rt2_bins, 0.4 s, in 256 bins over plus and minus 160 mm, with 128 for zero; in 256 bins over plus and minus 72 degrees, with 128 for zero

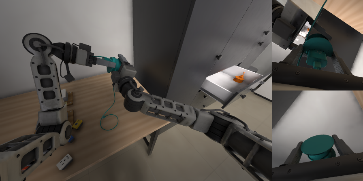R 512 133 421, 87 47 12, -12 46 -88, 79. L 490 162 439, 48 -75 -45, 74 62 -26, 78. Base. Head 6 42. Camera 123 8 626, 74 7 -67, 10 -100 0

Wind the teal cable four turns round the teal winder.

0 128 128 128 128 128 128 97 128 128 128 128 128 128 42 128 128 128 128 128
